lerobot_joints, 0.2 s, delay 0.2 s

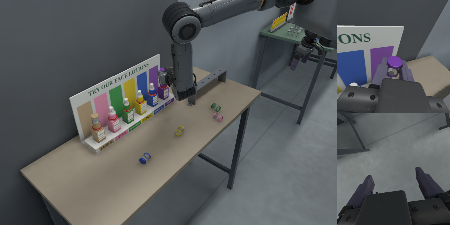R joints -29 10 -6 129 -6 -89 2, 299 -238 933, 19 -6 -98, 25 -96 11, 94. L joints 27 80 -105 96 63 -6 77, 407 504 989, 96 -6 -26, -6 -100 1, 29. Torso joints 578. Base. Camera -647 919 1611, 73 -31 -60, -39 -92 0
{"right_j1.pos": -28.7, "right_j2.pos": 10.1, "right_j3.pos": -6.5, "right_j4.pos": 128.9, "right_j5.pos": -6.1, "right_j6.pos": -88.9, "right_j7.pos": 1.8, "right_grip.pos": 100, "left_j1.pos": 27.4, "left_j2.pos": 80.0, "left_j3.pos": -105.3, "left_j4.pos": 95.7, "left_j5.pos": 63.1, "left_j6.pos": -5.9, "left_j7.pos": 77.4, "left_grip.pos": 31, "t1.pos": 577.6, "forward.pos": 0.0, "left.pos": 0.0, "turn_left.pos": 0.0}

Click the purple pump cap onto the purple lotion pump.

{"right_j1.pos": -28.7, "right_j2.pos": 10.0, "right_j3.pos": -6.5, "right_j4.pos": 128.9, "right_j5.pos": -6.1, "right_j6.pos": -88.9, "right_j7.pos": 1.8, "right_grip.pos": 100, "left_j1.pos": 27.2, "left_j2.pos": 79.5, "left_j3.pos": -105.3, "left_j4.pos": 95.1, "left_j5.pos": 63.6, "left_j6.pos": -5.9, "left_j7.pos": 77.4, "left_grip.pos": 20, "t1.pos": 577.6, "forward.pos": -0.1, "left.pos": 0.2, "turn_left.pos": 0.0}
